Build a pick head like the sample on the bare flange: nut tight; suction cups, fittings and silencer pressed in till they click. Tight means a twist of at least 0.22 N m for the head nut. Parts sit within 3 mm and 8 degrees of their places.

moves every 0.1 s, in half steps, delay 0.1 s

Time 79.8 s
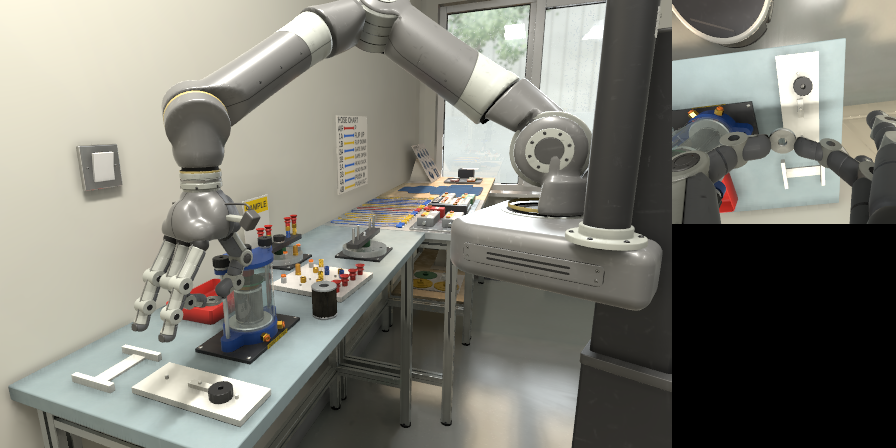C513 R453561409499600500445499416024t500474658i530600674m500521660r470600674e524448463

R563434591499522498500e594442537
R566446597499524496500e594448535
R564458603501524496500e595454522
R564470605500526498500e594458514
R565478608500526498500e589464508
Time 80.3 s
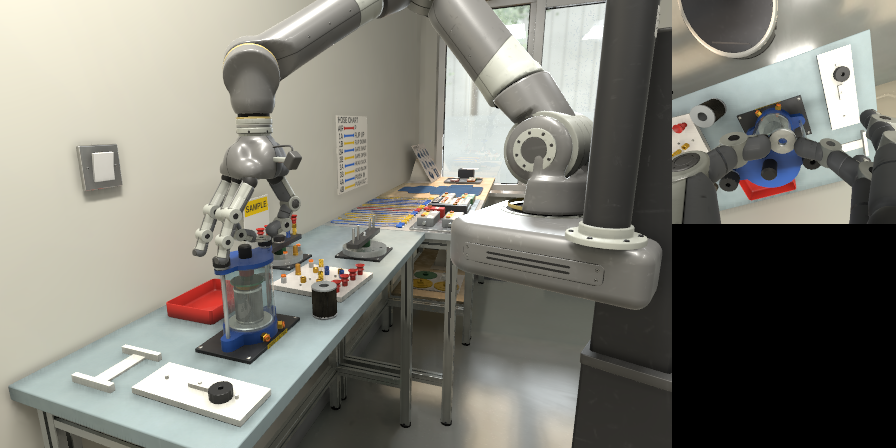C513 R468545431499600500431499428024t500474658i530595676m500521660r470599675e551431472

R564484612500526498500
R562490613499528498500
R559496614499528498500
R557500616500526498500
R553506615501526496500
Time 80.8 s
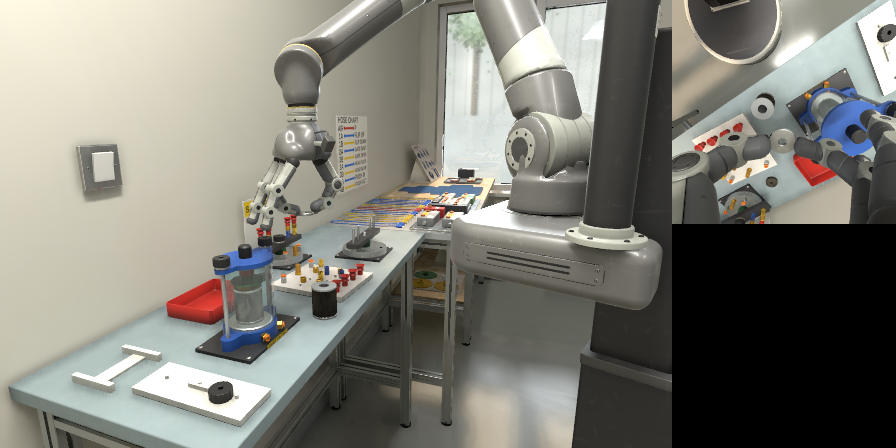C513 R487541464499600499414499450024t500474658i530595676m500521660r470599675e574423472

R551508616500526498500e535502517
R548512618500526498500e531508524
R548516618502528499500e526512529
R542520616502526499500e520516534
R540522618502526500500
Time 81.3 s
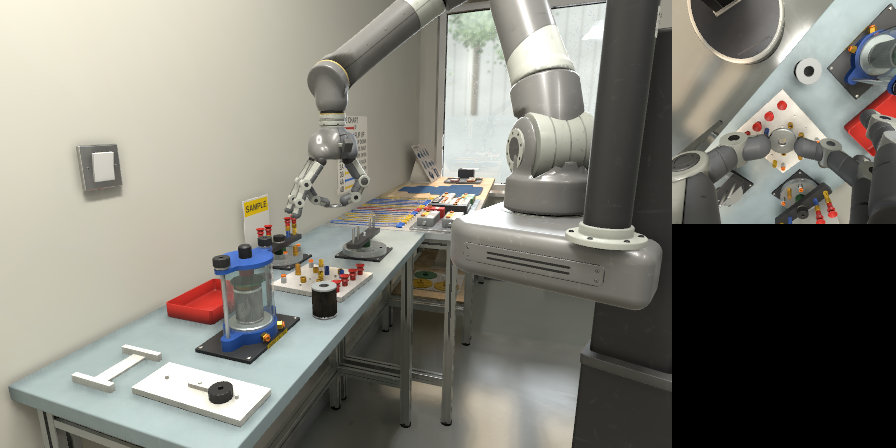C513 R501543496500600499404500473024t500474658i530595676m500521660r470599675e584424477

R538524617500526500500
R536526619500526498500
R533530620502526499500
R530532617502524500500
R528534617502524500500e505546559
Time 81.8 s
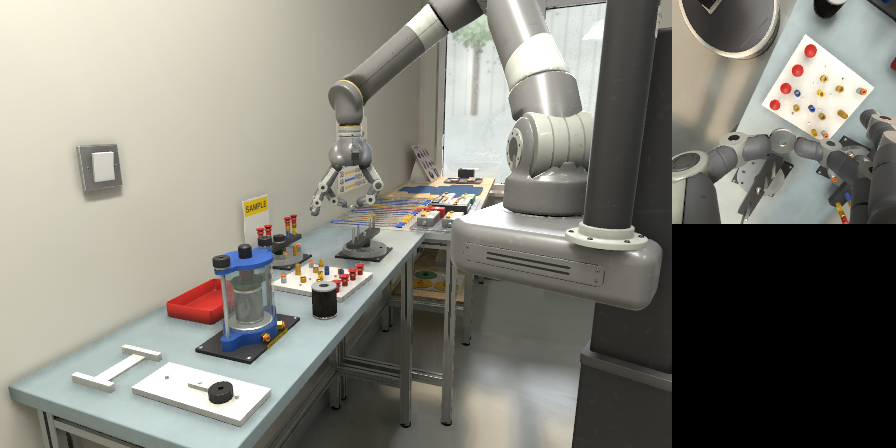C513 R511551529500600498400500498024t500474658i530595676m500521660r470599675e587432490

R525538618502524500500
R523542618502524500500
R520544617502524500500
R516548614502524499500
R514554613502524499500
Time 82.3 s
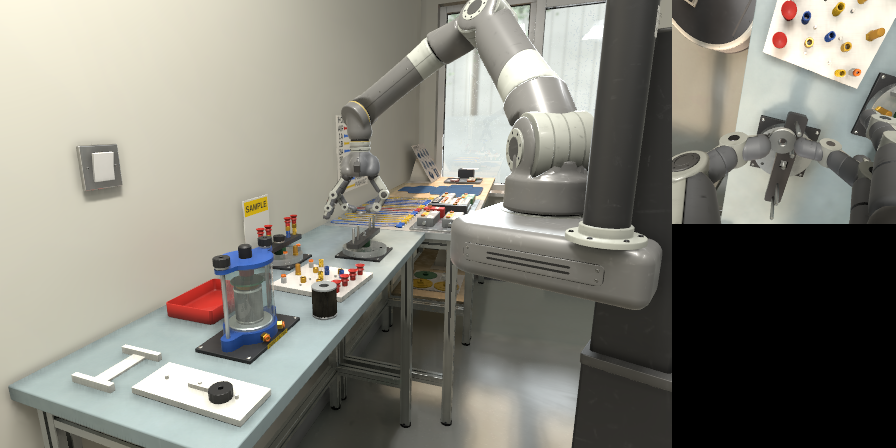C513 R518561561500600498402500521024t500474658i530595676m500521660r470599675e586447507

R510556600502520500500e485576550
R508554581504516501500
R504548555504512501500
R498536531
R497522514502502500500
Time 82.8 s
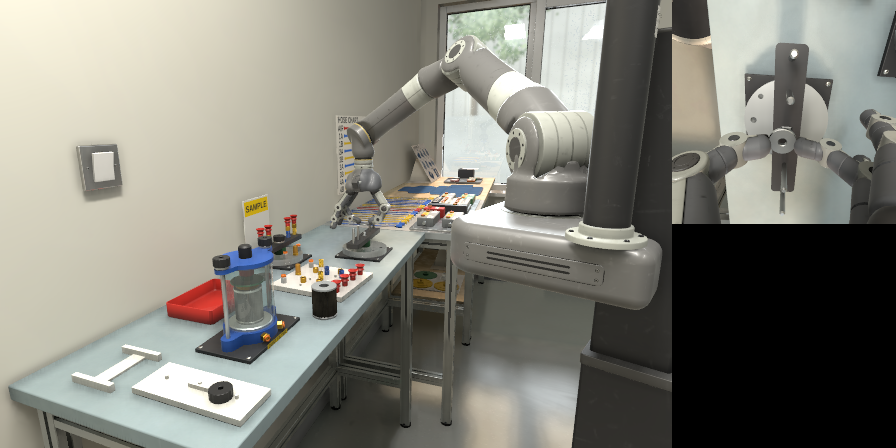C513 R522576586500600498407501538024t500474658i530595676m500521660r470599675e581466519

hold
hold
hold
R498500500502500500500
R500502500
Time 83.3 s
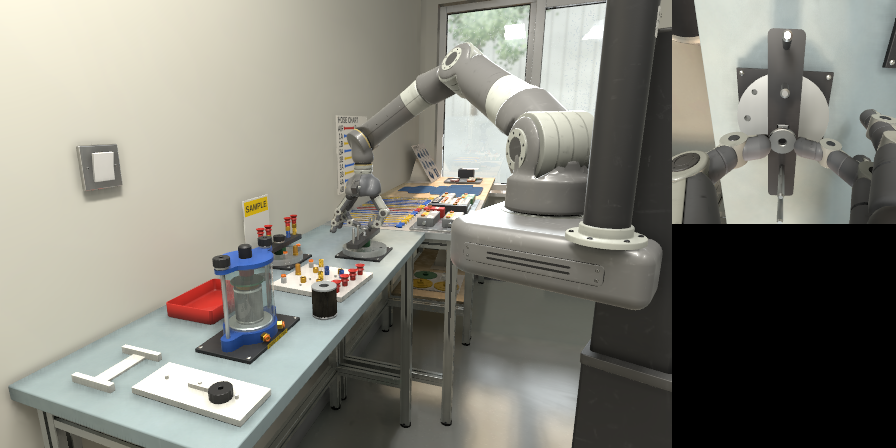C513 R522579588500600499408501539024t500474658i530595676m500521660r470599675e580469520

R500506498502500500500
R500512498504500499500
R500516500
R498518500
R500518500
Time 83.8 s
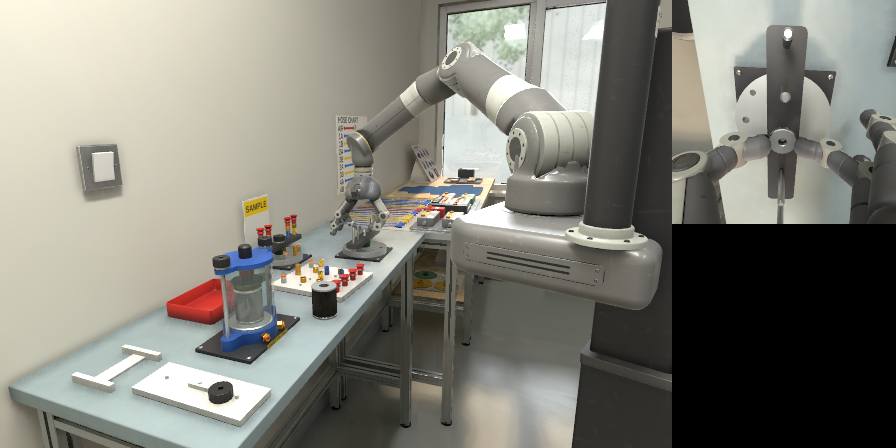C513 R522581588500600501408500539024t500474658i530595676m500521660r470599675e580468520

R500514500
R500508500
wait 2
Rt500503498m500495498
Rt500501499m500498499
Rt500499500m500501500
Rt500498500m500502500
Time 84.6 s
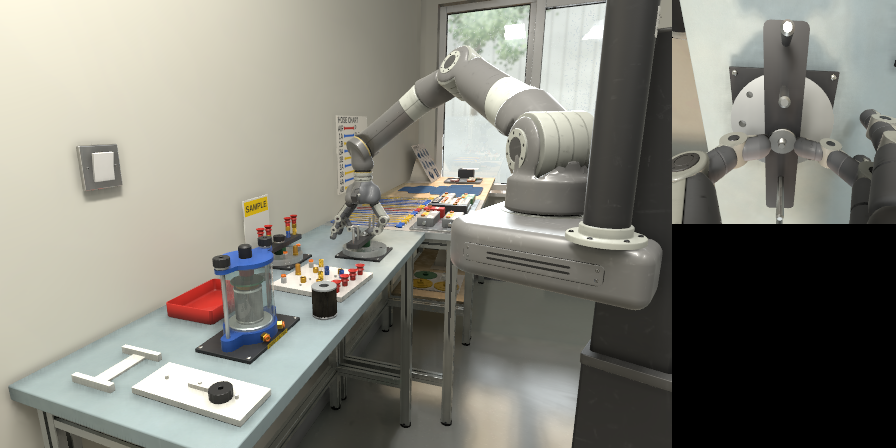C513 R522584588500600501408500539024t500474658i530595676m500521660r470599675e579470521

Rt500496500m500504500
Rt500493500i500511494m500509500r500509494
Ri500520489r500514491
Rt500497500i500520488r500516490
Ri500517488r500516489
Ri500511491r500511491
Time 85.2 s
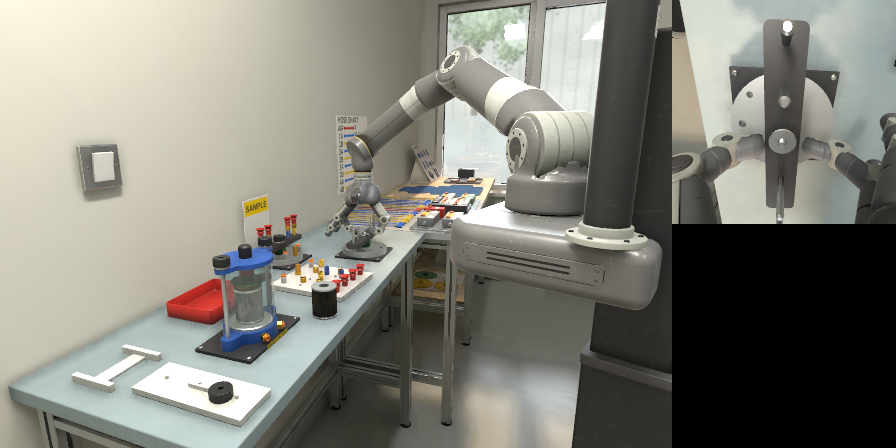C513 R522584588500600501408500539039t500467658i530614665m500530660r470615665e579470521

Ri500508494r500507494
Rr500505496
R500498500i500502499
R500486500
R500474500
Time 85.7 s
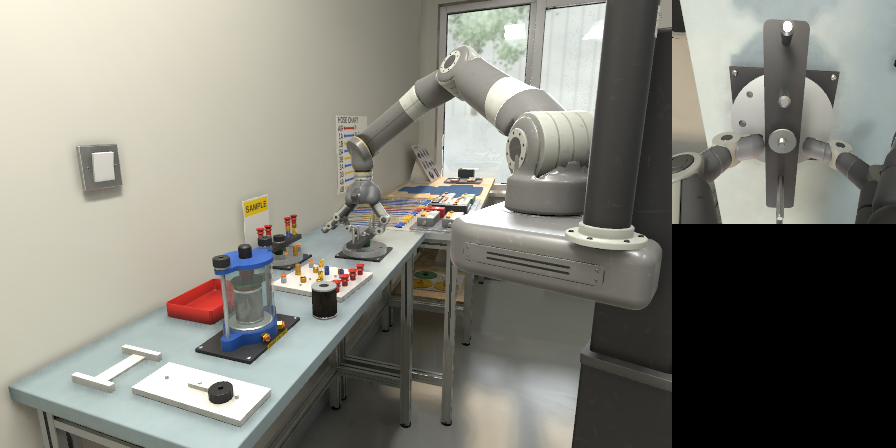C513 R522584588500600501408500539040t500467658i530625657m500530660r470622659e579470521

R500462498i500501499r500503497
R500458498
R500466500i500502498
R500480500
R500490502
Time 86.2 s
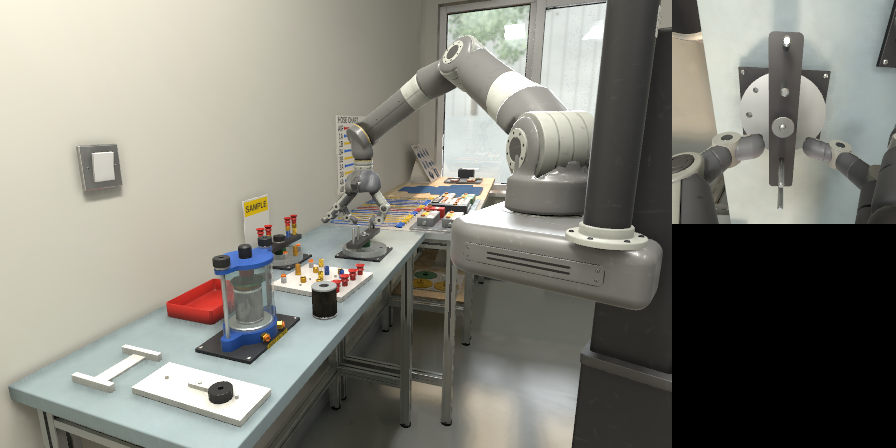C513 R522575587500600501408500539040t500467658i530623659m500530660r470622659e580465518

R500496500
hold
Ri500503497
hold
Rt500493507m500507507
Rt500477517m500526517
Rt500456519m500546518
Rt500450511m500550509
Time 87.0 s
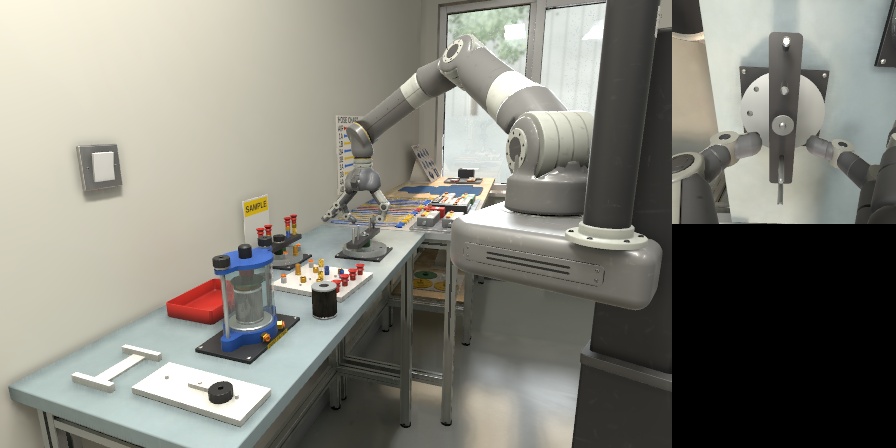C513 R522574588500600501408500539057t500460666i530622659m500540669r470622659e580464518

Rt500466503m500533501
Rt500481498m500515498
Rt500491498
hold
R500496498t500502499i500502498m500496500r500502498
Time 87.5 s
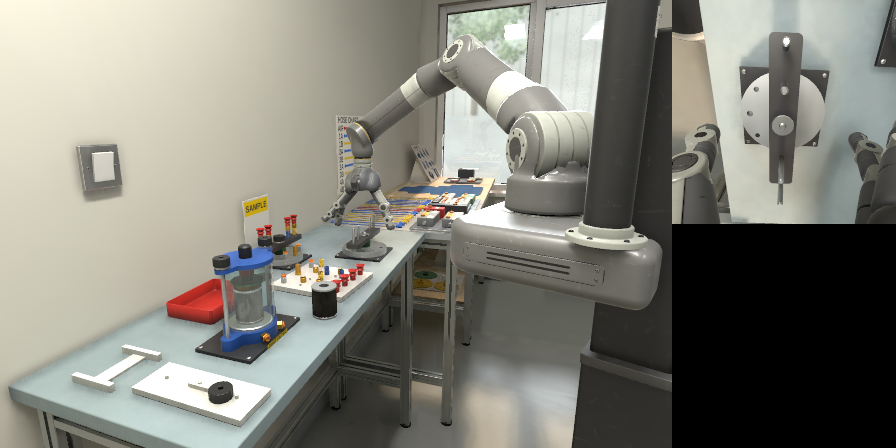C513 R522574588500600501408500539152t500410677i530622659m500590678r470622659e580464518

R499482487500498500500t500511499m500488500
R498468468500496500500m500488500e517470484
R496456437500490500500t500510499m500489499r500503497
R495450408500486500500t500508500m500489500
R492450388500484500500t500508500m500488500
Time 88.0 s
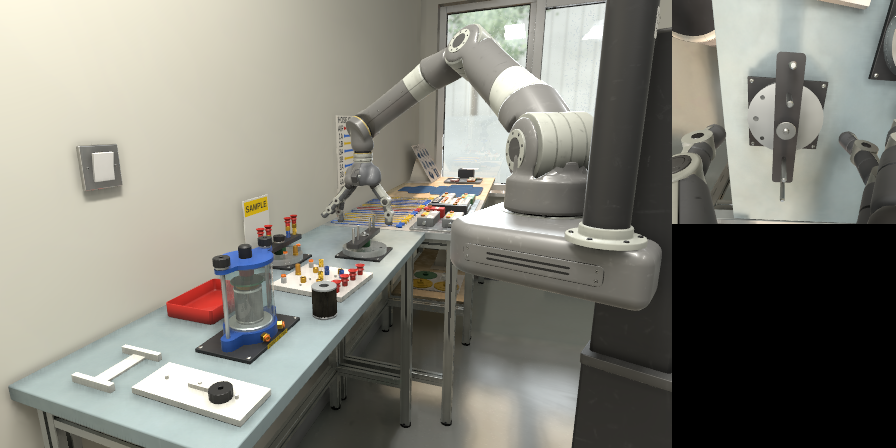C513 R521568580500600501406500535133t500419676i530621660m500576678r470621660e583457514

R488458379498482500500t500507500m500488500
R486464379498480500500t500507500m500488500
R482466376498482500500t500507500m500488500e512442443
R480468375496482499500t500508500m500488500
R479472375496480499500t500509500m500488500
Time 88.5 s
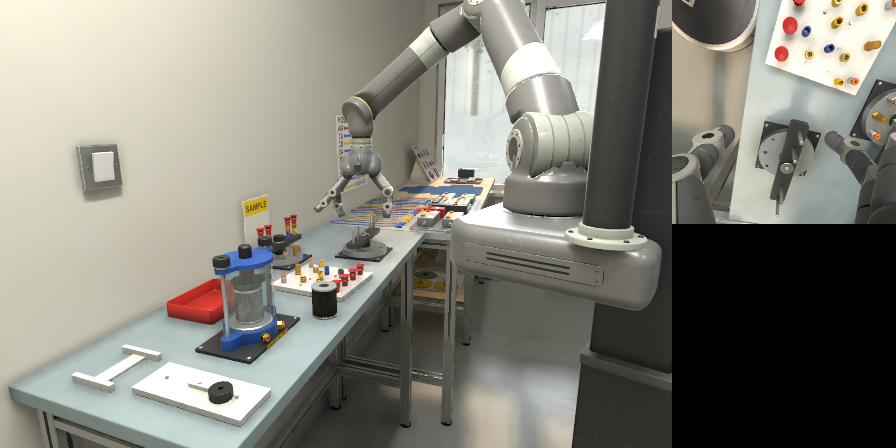C513 R518557548500600503402499519105t500430676i530621660m500558678r470621660e588437497

R476474376498480500500t500509500m500488500
R472476375498480500500t500510500m500488500
R470478375496480499500t500510500m500488500
R468480376496482499500t500510500m500495500e492474450
R463482377498482501500t500509500m500495500e491478454
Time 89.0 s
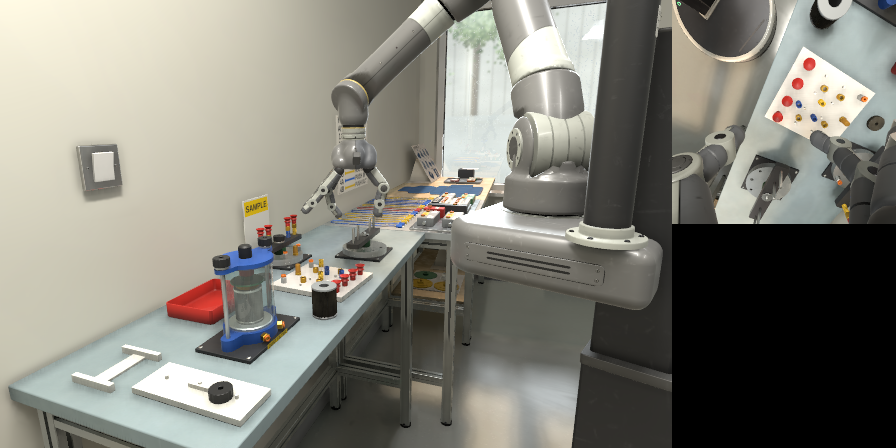C513 R511550514500600502400500500074t500442676i530621660m500540678r470621660e586425480

R462486377498480501500t500511500m500497500
R460488376498478500500t500511500
R455490377496480499500t500512500
R455492379496480499500t500501499m500496499
R453494378498480501500t500503499i500500499m500492499r500501499
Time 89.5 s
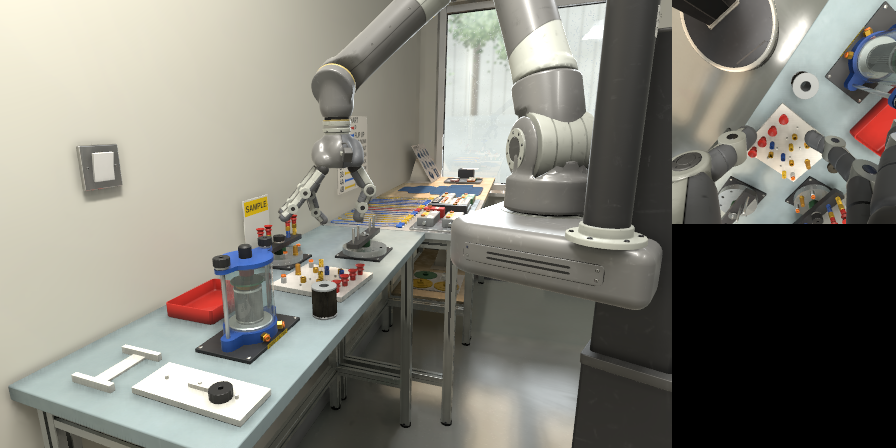C513 R501546480500600502402500481055t500457676i530621660m500535678r470621660e581420468

R448498379498480501500i500503497m500499500r500504496e458508502
R448502381498480500500t500506499i500503497m500497499r500503497e448516511
R445506385498480500500t500503500i500506495m500504500r500505496e435520510
R443510386498480501500t500503501i500503497m500504501r500503497e426524506
R444514389498482501500t500502501i500505496m500504501r500505496e418530504
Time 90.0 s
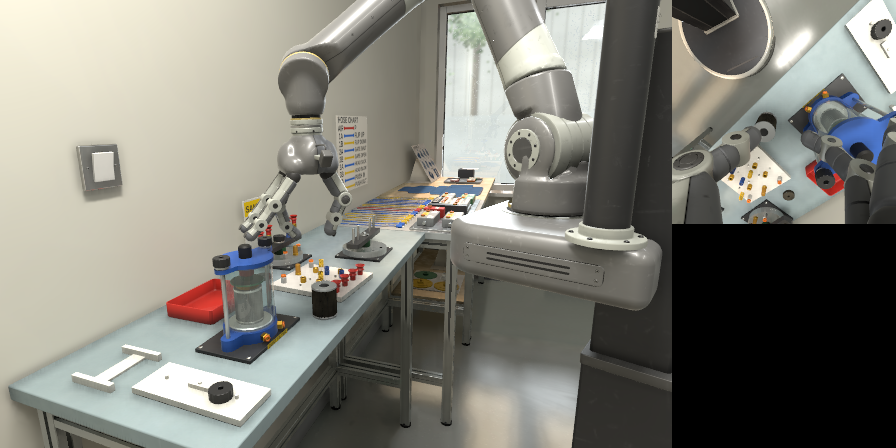C513 R487546447500600501407501463046t500461675i530620661m500531677r470620661e567423467

R443518392500482502500i500504496r500505496e414534497
R441526394500480502500t500501500
R439534393498480501500r500503497
R440546398498482501500i500505496
R439558406500484502500
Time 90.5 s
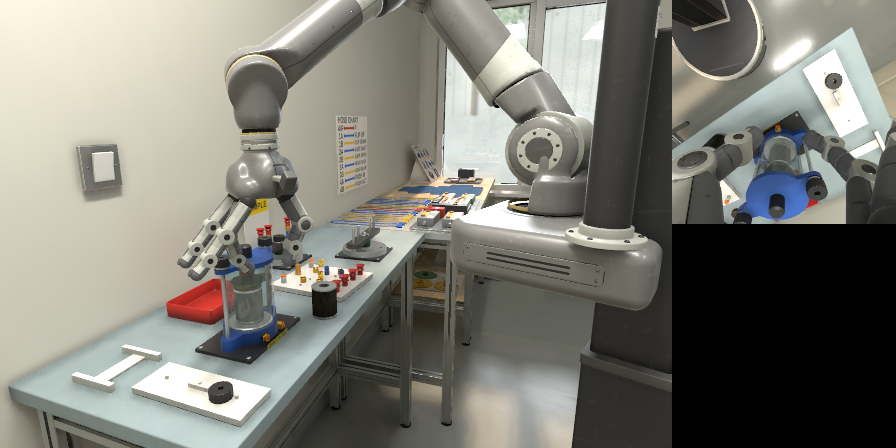C513 R471553417501600500415501447048t500463676i530621660m500534678r470625657e542434464

R445574416500484502500i500503497
R452586428499486504500e418572466
R465590452499490504500
R478584474
R490562489497498503500
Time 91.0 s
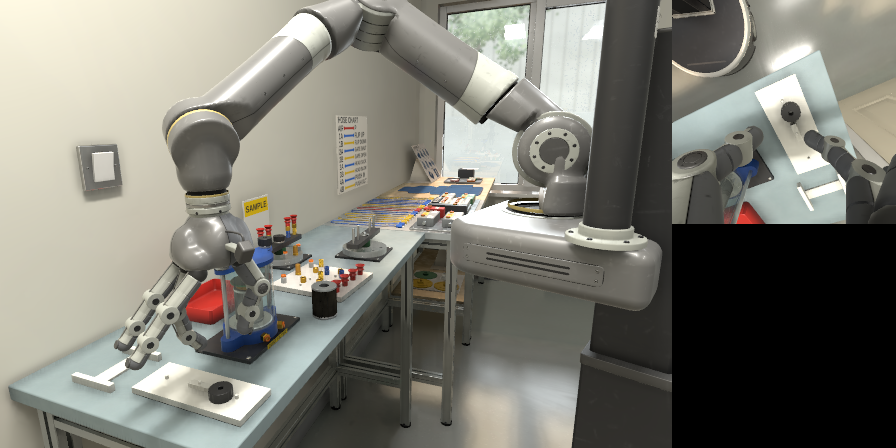C513 R459571396501600501423501437048t500463676i530625656m500534678r470625657e517452454

R497540497
R499518504
R499506504
hold
hold
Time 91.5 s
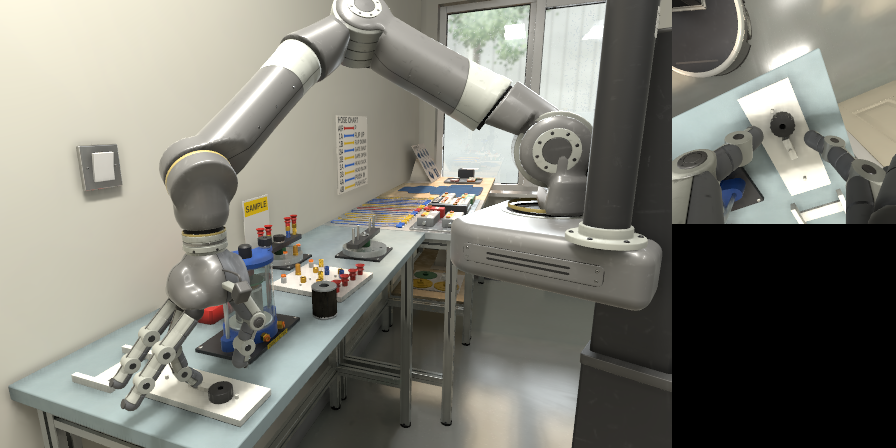C513 R456584394500600500424500435048t500463676i530625656m500534678r470625657e513458452

hold
hold
R501510502
R503522503
R503532503
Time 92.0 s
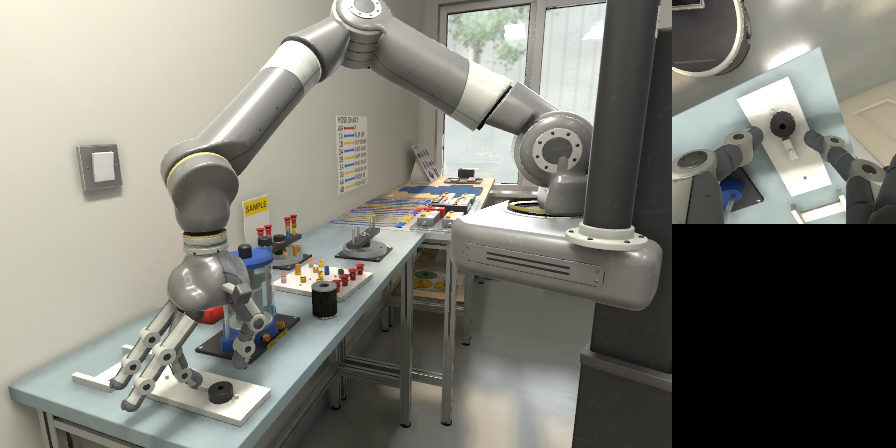C513 R456585394500600500424500435048t500463676i530625656m500534678r470625657e513458453

R500534500
R500528500
R500518500
hold
hold
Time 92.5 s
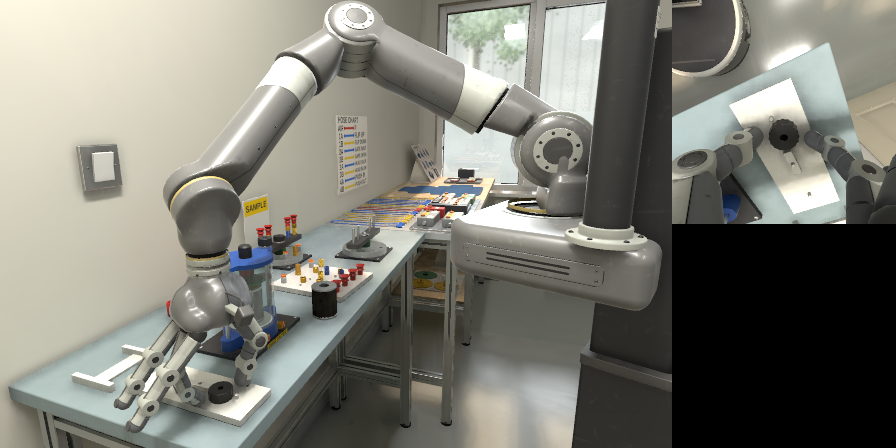C513 R457592394500600500424500435048t500463676i530625656m500534678r470625657e510462452

R502500500
hold
R500500500t500505500m500496500
Rm500495500
Rt500505500m500495500
Rt500505500m500495500
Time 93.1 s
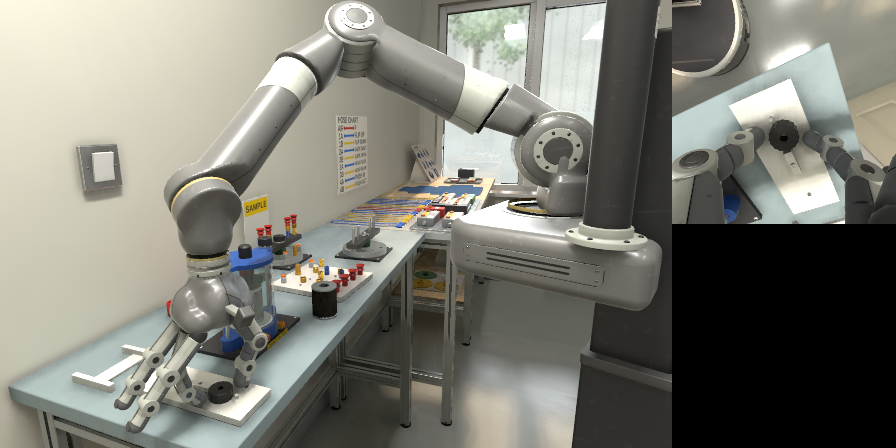C513 R457592394500600500424500435042t500466676i530625656m500532678r470625657e510462452

Rt500505500m500495500
Rt500505500m500495500
Rt500501500m500499500
Rt500505498i500497503m500492497r500497502
Rt500511496i500493506m500483494r500493506
Rt500515495i500493506m500478492r500493506
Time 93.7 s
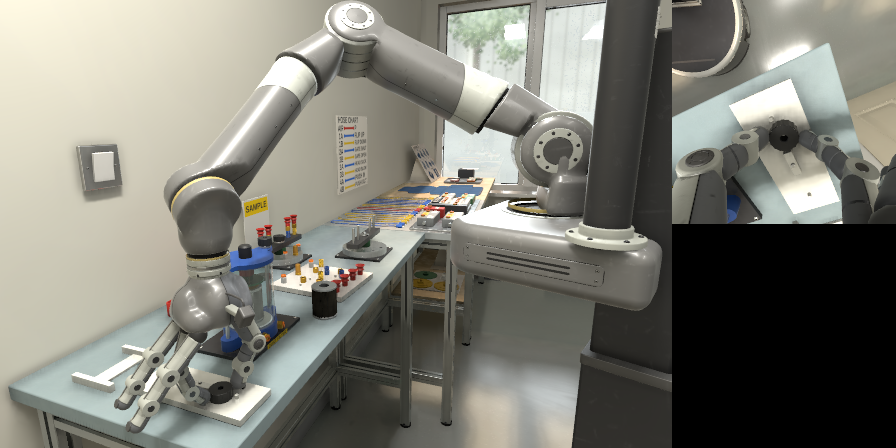C513 R457592394500600500424500435033t500471676i530625657m500527678r470624657e510462452

R500496500i500492506r500492506
R500482500i500492506m500478493r500492506
R501462502i500492506r500492506
R503432505i500492505r500492505e524466512
R505408512i500492505r500492505e537452518
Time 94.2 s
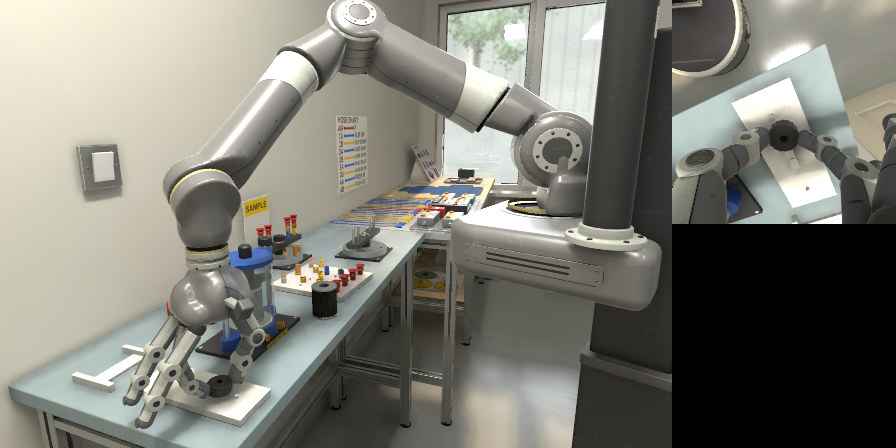C513 R456588394500600500424499435030t500472675i530613666m500526678r470612666e512460452

R506392524i500492505r500492505e548442521
R513388536i500492505r500492505e559438526
R519394554i500492504r500492504e567438530
R525404571e574442533
R528416586500502498500i500496502r500496502e577446536
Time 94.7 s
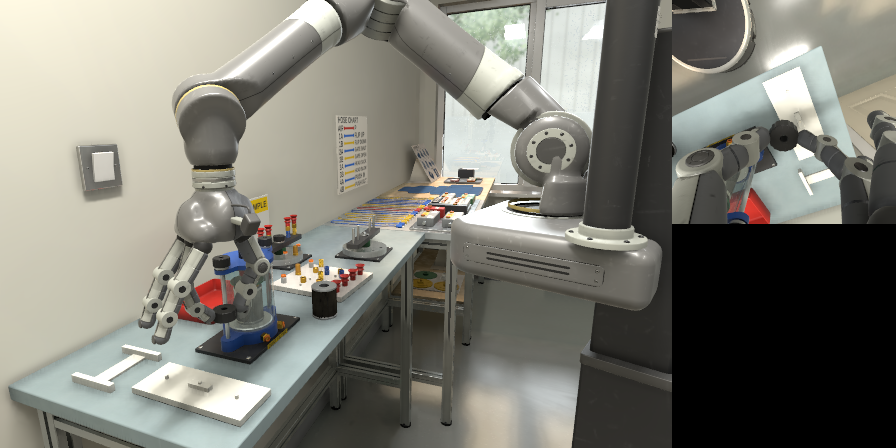C513 R459563401499600500424499435030t500472675i530602673m500525678r470602673e526444459

R531428595i500496501r500497501e580452535
R536442602e580458533
R538454609500502498500e579466531
R537464613
R538472617
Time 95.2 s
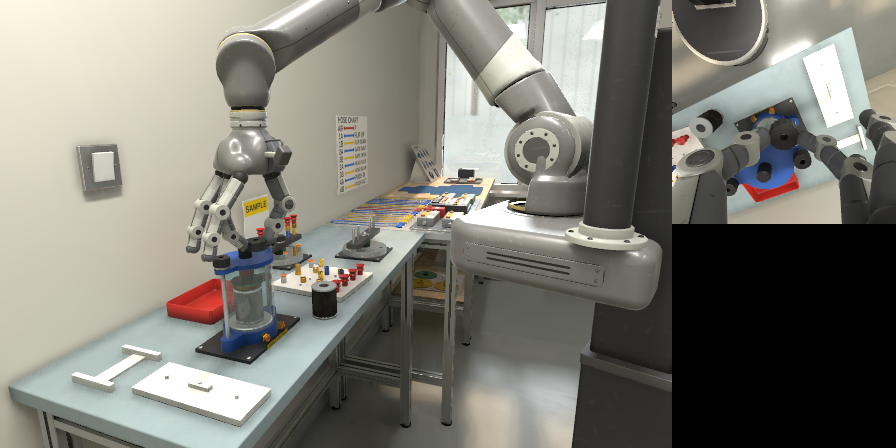C513 R468542428499600500423499436029t500472675i530594676m500525678r470595676e549431468

R540480618501502496500
R540486618
R540492618500502498500e555492520
R540496618e550496523
R540500618502502499500e542500521
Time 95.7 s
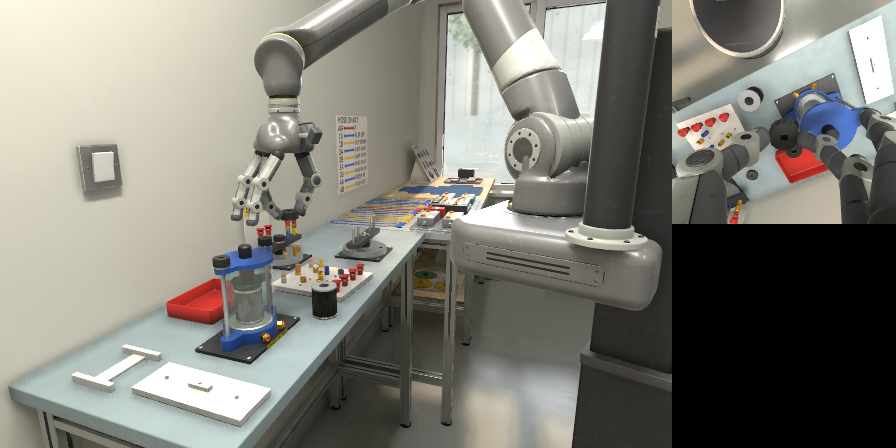C513 R479537460499600499422499437029t500472675i530594676m500525678r470595676e568425474

R540506618
R539510615500502498500
R539512615
R539514615502502500500
R540518616
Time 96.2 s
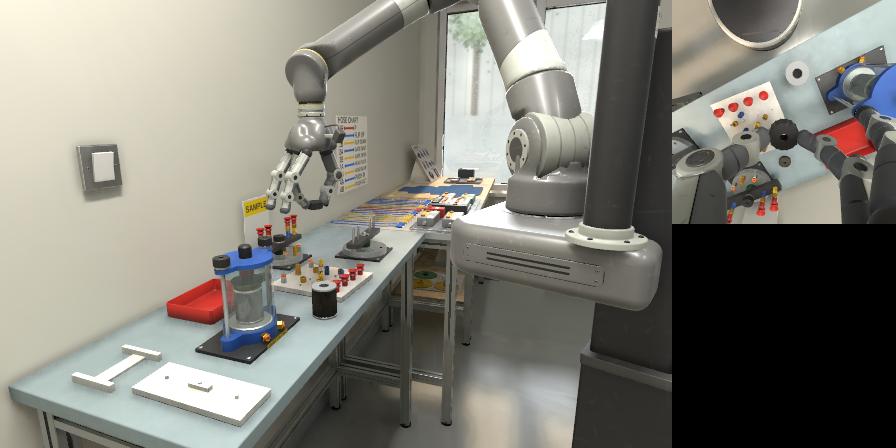C513 R490538492500600499422499438029t500472675i530594676m500525678r470595676e578427481

R539520615502502499500e522524543
R539522615e521530549
R539526613500502500500
R539526613
R537530613502502500500
